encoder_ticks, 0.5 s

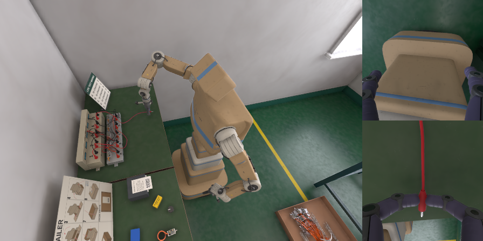R joints 109 39 -121 102 -68 9 -111, 394 -308 839, -1 1 -100, -14 -99 0, 6, tips 0 -12 129, 0 11 129. L joints -32 28 -6 85 -45 -38 -123, 26 314 502, -13 -23 -96, 99 7 -15, 126, tips 0 75 146, 0 -74 147. Torso joints 444. Base. Camera 390 600 1890, -17 -58 -80, -97 26 2
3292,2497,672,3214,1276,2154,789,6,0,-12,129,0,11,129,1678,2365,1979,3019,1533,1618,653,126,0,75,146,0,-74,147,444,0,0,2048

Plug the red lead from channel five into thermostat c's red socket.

3304,2496,677,3216,1266,2163,792,0,0,-4,124,0,-2,122,1679,2365,1978,3018,1533,1618,653,126,0,75,146,0,-74,147,444,0,0,2048
